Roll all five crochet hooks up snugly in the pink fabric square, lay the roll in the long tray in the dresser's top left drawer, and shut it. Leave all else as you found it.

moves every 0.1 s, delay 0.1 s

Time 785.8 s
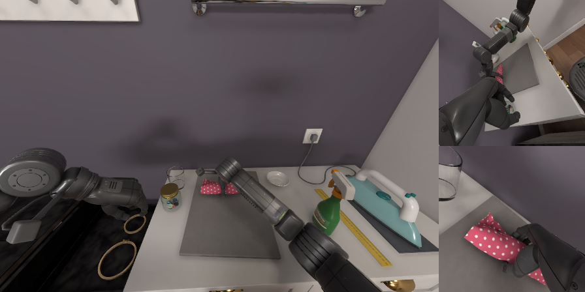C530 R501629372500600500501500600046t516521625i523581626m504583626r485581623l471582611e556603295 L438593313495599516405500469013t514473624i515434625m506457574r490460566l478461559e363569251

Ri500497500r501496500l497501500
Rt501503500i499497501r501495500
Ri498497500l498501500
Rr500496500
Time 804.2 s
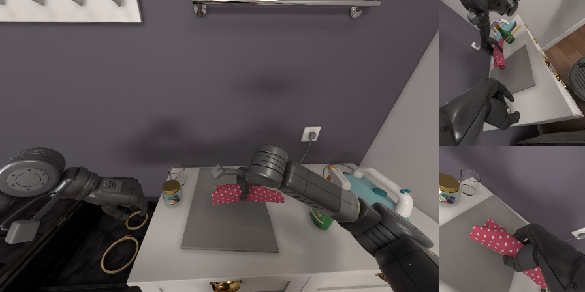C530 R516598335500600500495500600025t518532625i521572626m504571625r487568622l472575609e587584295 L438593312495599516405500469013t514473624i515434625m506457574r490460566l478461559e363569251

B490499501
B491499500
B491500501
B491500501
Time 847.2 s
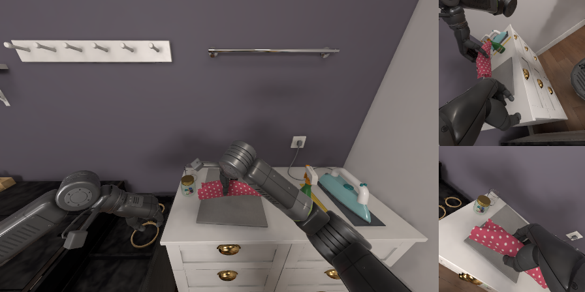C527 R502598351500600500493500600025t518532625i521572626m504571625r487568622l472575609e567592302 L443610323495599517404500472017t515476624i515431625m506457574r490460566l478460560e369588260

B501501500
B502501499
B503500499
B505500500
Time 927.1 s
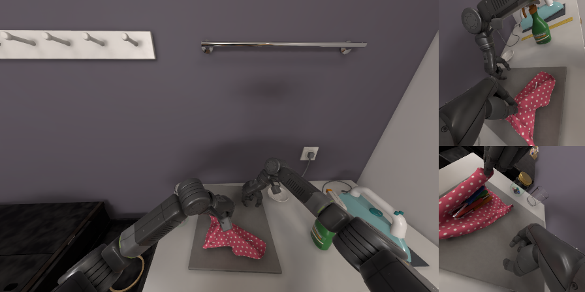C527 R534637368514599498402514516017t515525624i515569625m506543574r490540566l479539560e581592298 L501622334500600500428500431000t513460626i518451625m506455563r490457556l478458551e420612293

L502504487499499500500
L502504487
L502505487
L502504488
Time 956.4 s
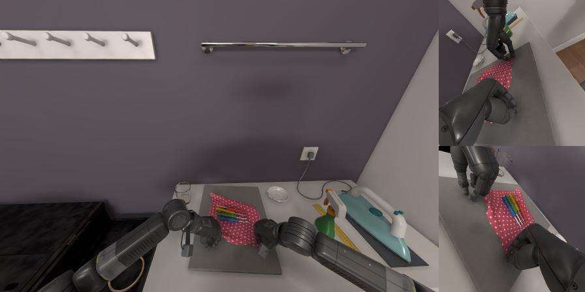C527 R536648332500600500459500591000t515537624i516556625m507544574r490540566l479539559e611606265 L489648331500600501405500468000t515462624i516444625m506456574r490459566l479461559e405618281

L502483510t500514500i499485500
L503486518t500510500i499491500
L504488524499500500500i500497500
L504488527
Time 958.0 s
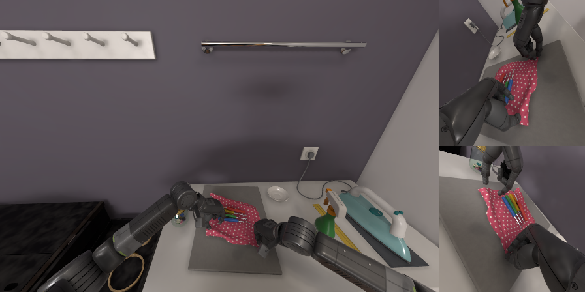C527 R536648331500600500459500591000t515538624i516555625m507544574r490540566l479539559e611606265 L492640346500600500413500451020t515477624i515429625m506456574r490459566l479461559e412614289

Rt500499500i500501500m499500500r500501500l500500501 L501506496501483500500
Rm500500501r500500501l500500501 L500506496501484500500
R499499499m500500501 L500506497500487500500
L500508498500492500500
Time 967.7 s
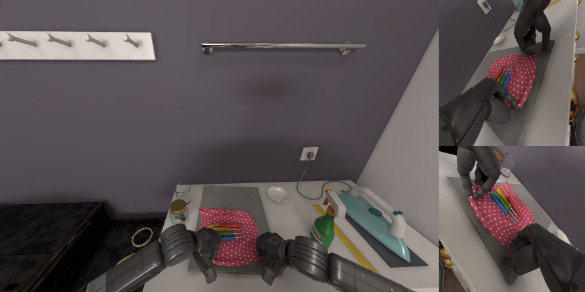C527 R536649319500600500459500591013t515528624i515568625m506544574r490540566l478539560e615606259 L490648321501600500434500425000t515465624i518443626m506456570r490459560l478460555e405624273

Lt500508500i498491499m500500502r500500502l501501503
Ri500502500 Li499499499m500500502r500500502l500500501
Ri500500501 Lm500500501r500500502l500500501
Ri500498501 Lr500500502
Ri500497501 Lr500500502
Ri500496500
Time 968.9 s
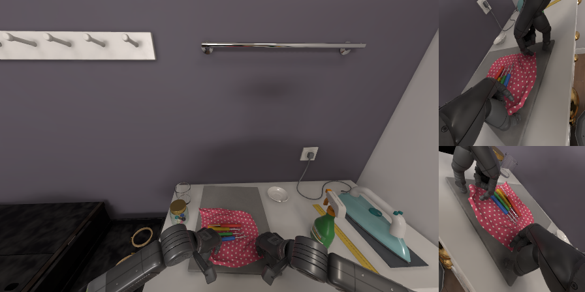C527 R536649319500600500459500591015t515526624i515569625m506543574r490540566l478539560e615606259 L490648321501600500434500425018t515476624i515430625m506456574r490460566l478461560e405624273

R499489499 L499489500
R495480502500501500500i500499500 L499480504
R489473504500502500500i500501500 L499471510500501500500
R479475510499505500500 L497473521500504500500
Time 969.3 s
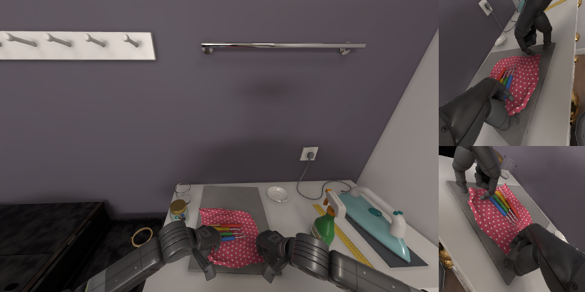C527 R535645319500600500460500592013t515526624i515566625m506543574r490540566l478539560e615605261 L490643322501600500434501425018t515476624i515430625m506456574r490460566l478461560e405623275

R468484516499510500500 L493480536500509500500
R461493521498512499500 L490488547500513500500
R458496522498513499500 L489492552500514500500
R460497521499512499500 L490495550500514500500
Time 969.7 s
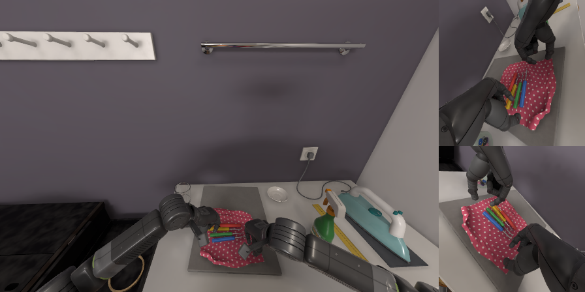C527 R523638325500600498472502596014t515527624i515567625m506544574r490540566l478539560e601610275 L487635336500600500426500433018t515476624i515430625m506456574r490460566l478461560e406616284

R463500518500511500500e456505527 L490496550501514499500
R468503515500509500500 L491501547501513499500
R473506512500507500500 L491508544501511500500
R482505508500505500500 L493512538501509500500
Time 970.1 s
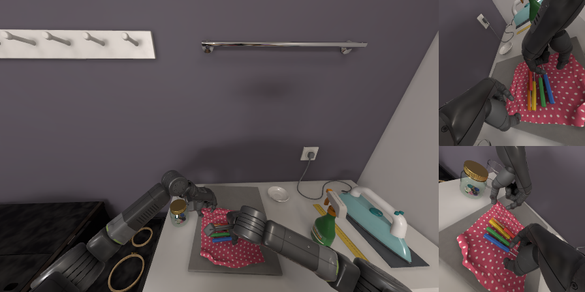C527 R507638333500600496488504599014t515527624i515567625m506544574r490540566l478539560e582612286 L484633357501600499414501450018t515476624i515430625m506456574r490460566l478461560e411608293

R493502502 L494512529501507500500
R499499499 L496508519501504501500
L499503508
hold
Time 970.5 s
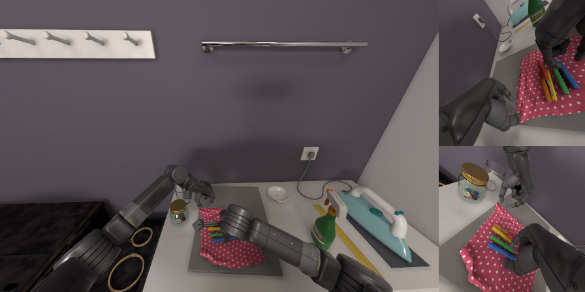C527 R502639335500600496492504600014t515527624i515567625m506544574r490540566l478539560e576613287 L481638370501600500409501459018t515476624i515430625m506456574r490460566l478461560e418604298

L500499498500500500500
hold
hold
hold
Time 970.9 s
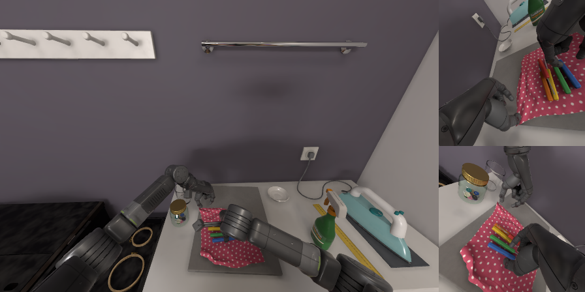C527 R502639335500600496492504600014t515527624i515567625m506544574r490540566l478539560e576613287 L481639371501600500409500459018t515476624i515430625m506456574r490460566l478461560e418604298

hold
R502499499 L501498499
hold
hold
hold
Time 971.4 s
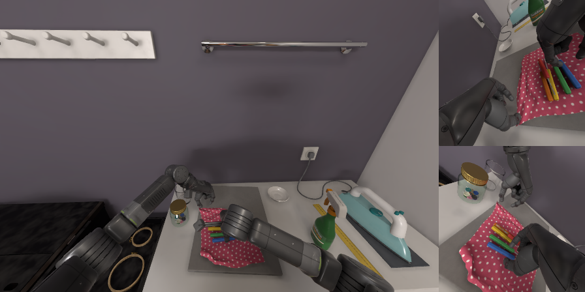C527 R503639335500600496492504600014t515527624i515567625m506544574r490540566l478539560e576613287 L481639371501600500409500459018t515476624i515430625m506456574r490460566l478461560e418604299

R498508498501498500500
R497517497501496500500
R498517497
R499511498
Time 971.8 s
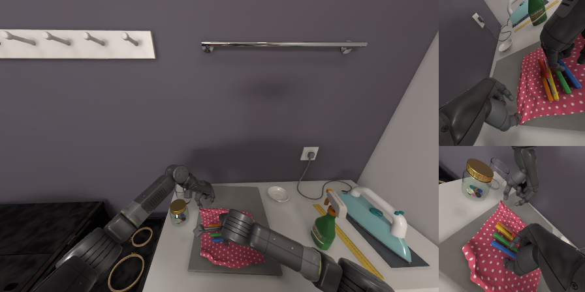C527 R502643335500600497489503599014t515527624i515567625m506544574r490540566l478539560e577614286 L481639371501600500409500459018t515476624i515430625m506456574r490460566l478461560e418604299

R500508499500499501500
R500507500
R501506499500500500500
hold
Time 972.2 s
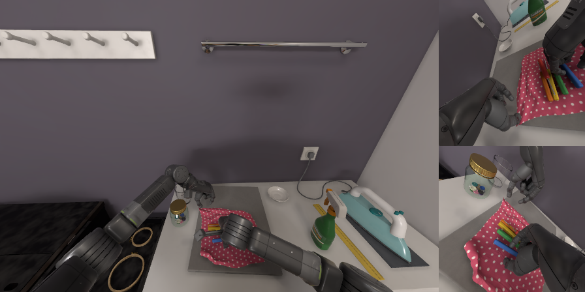C527 R501648335500600497488503599014t515527624i515567625m506544574r490540566l478539560e577616284 L481638371501600500409500459018t515476624i515430625m506456574r490460566l478461560e418604299

Ri499501501
Ri499502501
hold
hold
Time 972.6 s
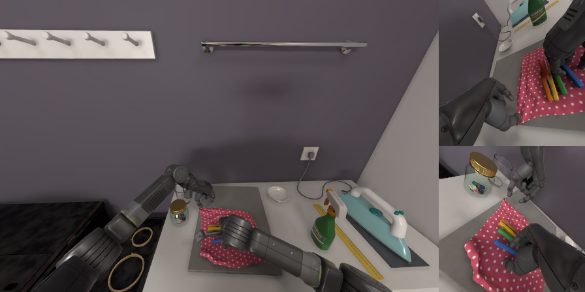C527 R502648335500600497488503599014t515527624i515567626m506544574r490540566l478539560e577616284 L481638371501600500409500459018t515476624i515430625m506456574r490460566l478461560e418604299

hold
hold
R501500500i500498500
R501500501501500499500t500504500i500494500
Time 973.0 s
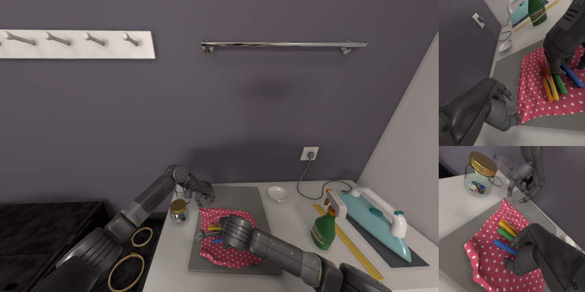C527 R502648335500600497488503599014t515527624i515567626m506544574r490540566l478539560e577616284 L481638371501600500409500459018t515476624i515430625m506456574r490460566l478461560e418604299

Ri500494500
R500500500501500500500t500504500i501493499
R500500500502500500500t500504500i501493499
R500499500i501494500
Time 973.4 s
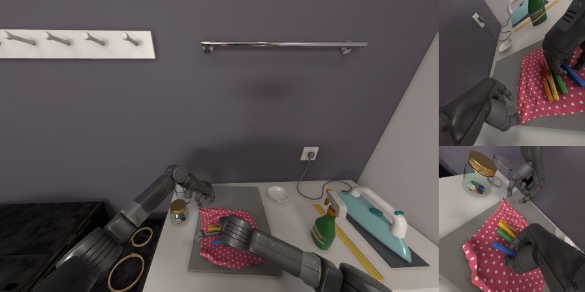C527 R502648335501600499488502599006t515531624i516560626m506544574r490540566l478539560e577616284 L481639371501600500409500459018t515476624i515430625m506456574r490460566l478461560e418604299

R500499500t500504500 L500499499
Rt500504500i501494500
R500496499t500504499i501494498r500500499
R500493499t501511497i502488496m500500498r500500497l500500498
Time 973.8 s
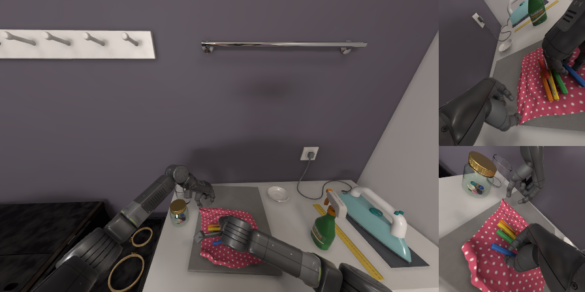C527 R502648336501600500488501599002t515533625i516557627m506544574r490540566l478539560e577616284 L481639371501600500409500459018t515476624i515430625m506456574r490460566l478461560e418604299

R500488499t502517495i503483493m500500497l501500497
R500485499t501517495m500500497r500500497
R500489500i502483494m500500497r500500497l501501497
R500495499m500500497r500500497
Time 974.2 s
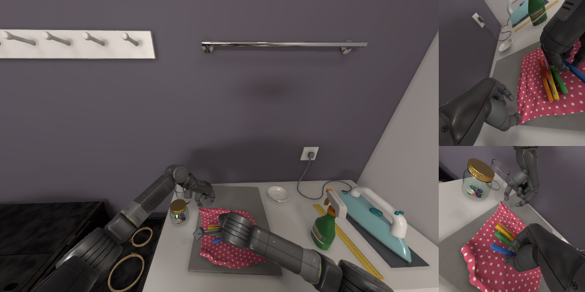C527 R502643336501600500488500599000t515534624i517555626m506544571r490540563l479539557e577615285 L481639371501600500409500459018t515476624i515430625m506456574r490460566l478461560e418604299

Rt502515495m500500497r500500497l500500498
Rm500500497r500500497l500500498
R500499500501501501500
R499496504503505501500m500500497r500501498l500501498
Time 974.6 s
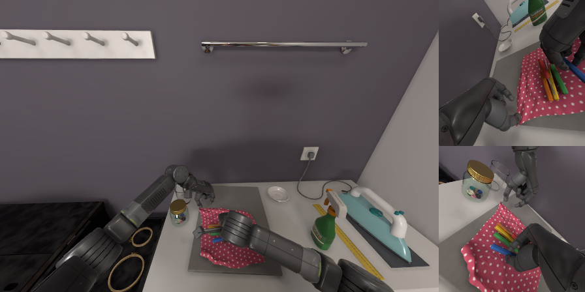C527 R502643336501600500488500599000t515534625i516555626m506544567r490540559l479540554e577615286 L481639371501600500409500459018t515476624i515430625m506456574r490460566l478461560e418604299

R497494509505509501500e492498504
R495496514506511501500m500500497r500501498l500501498
R494499516506512500500
R495502515505511500500
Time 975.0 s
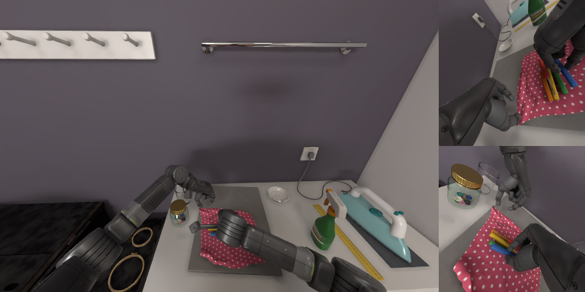C527 R500642341500600507501493600000t515534625i516555626m506544564r491541557l478541552e574615287 L481639371501600500409500459018t515476624i515430625m506456574r490460566l478461560e418604299

R496503511504507500500m500501499r499501499
R498505506502504500500
R499506502
R500504500
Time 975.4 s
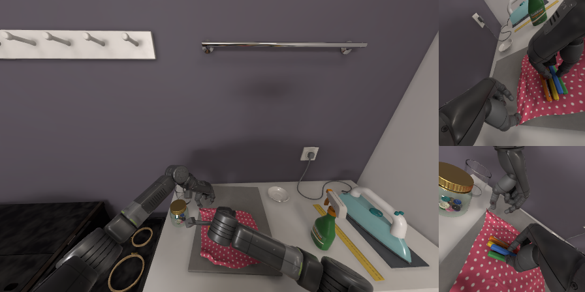C527 R498644345501599511511489599001t515534625i516554626m506545563r490542556l478541551e568616288 L481639371501600500409500459018t515476624i515430625m506456574r490460566l478461560e419604299

hold
hold
hold
Rt501512496i502488495r500501500
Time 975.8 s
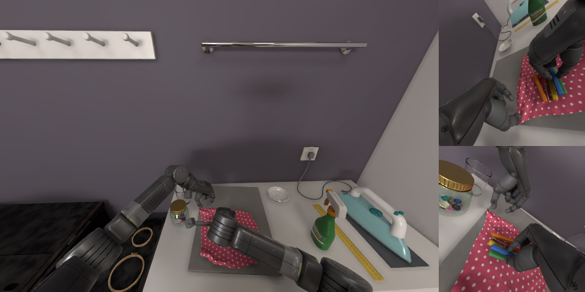C527 R498645346501599511511489599001t515534625i516555626m506545563r490542556l478541551e568616287 L481639371501600500409500459018t515476624i515430625m506456574r490460566l478461560e419604299

Rt500504499i500496499
R501499499t500499500i500501500r500499500
Rt500499500i500501500r500499500
Rt500498500i500501500
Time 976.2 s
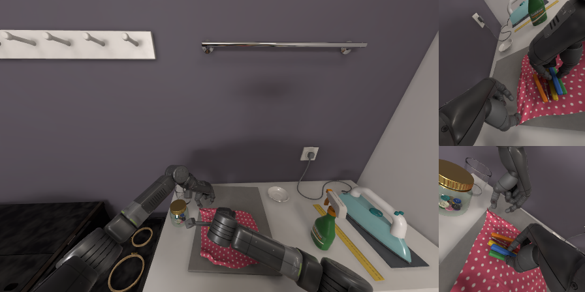C527 R498645346501599511511489599003t514532625i516556626m506545563r490542556l478541551e568616287 L481639371501600500409500459018t515476624i515430625m506456574r490460566l478461560e419604298

Rt500498500i500502500
Rt500495500i499507499m500500502r500500501l500499501
Rt501494500i499509499r500499502l501498503
Rt501496499m500499507r500499505l500498505
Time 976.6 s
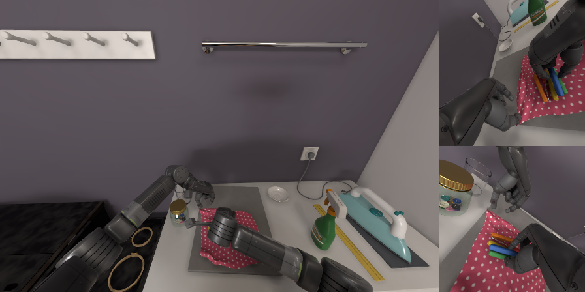C527 R498645346501599511511489599009t514528625i516560626m506545564r490541557l478541552e568616287 L481639371501600500409500459018t515476624i515430625m506456574r490460566l478461560e419604299

Rt501500500m500499504
Rt500502500i500501500m500499506l500500502
Ri500499500m500500505r500501504l501500502
Rm500500505
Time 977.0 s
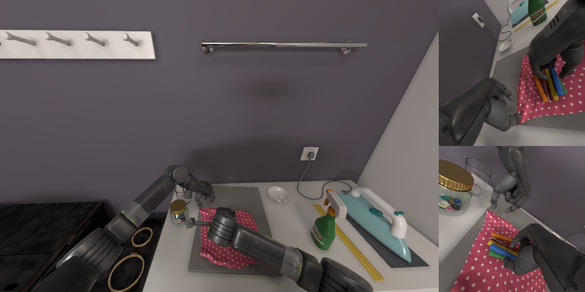C527 R498645346501599511511489599013t515527625i515566626m507543570r490540561l478539556e568616287 L481639371501600500409500459018t515476624i515430625m506456574r490460566l478461560e418604298

Rt500501500
R501498500r500500502l500500502
R501494500499499500500
R502489500r500499501
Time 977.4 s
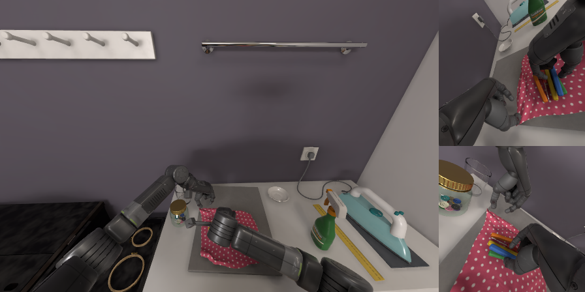C527 R498645346501599511511489599011t515528625i515565626m507543574r490541565l479539559e568616287 L481639371501600500409500459018t515476624i515430625m506456574r490460566l478461560e418604299

R506485503496497500500
R510483506493494500500
R511484507493494500500
R509487505495495500500
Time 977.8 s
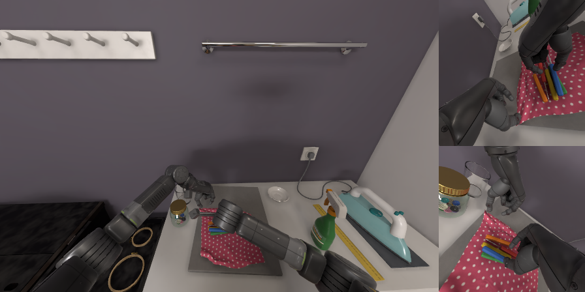C527 R501639347500600504505496600011t515528625i515565626m507543574r490540566l478539559e570613289 L481639371501600500409500459018t515476624i515430625m506456574r490460566l478461560e419604299

R505492502
hold
R500499499499500500500
hold
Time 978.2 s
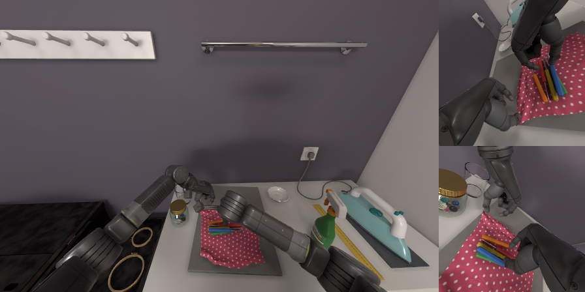C527 R503636348500600500502500600011t515528625i515565626m507543574r490540566l478539559e571611291 L481639371501600500409500459018t515476624i515430625m506456574r490460566l478461560e418604298

hold
R495502506502496500500t500498500i500502500 L496495503501505498500
R489504513503491501500 L491491507502511497500
R486506517503489501500e496494505 L487489511502515496500
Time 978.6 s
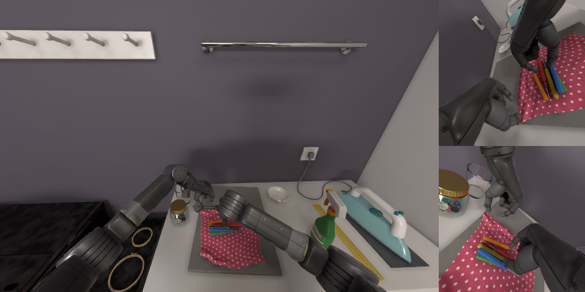C527 R502637350500600500499500600012t515528625i515566626m507543574r490540566l478539559e571610291 L480638371502600500407502462018t515476624i515430625m506456574r490460566l478461560e418603299

R486509518503489500500 L486488512501517496500
R489513515502491500500 L489489510501514497500
R492515511501494500500 L493492507501510497500
R496513505501497501500 L497495502501505499500
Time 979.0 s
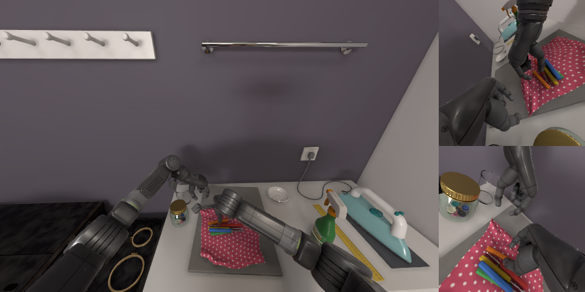C527 R496642358500600503483497598014t515526625i515567626m507543574r490540566l478539559e569609293 L475634377508600501401508485018t515476624i515430625m506456574r490460566l478461560e422597303

R499510501 L499497499500502500500
R501509499
R501508499500500500500 L501499499500500500500
R501506499
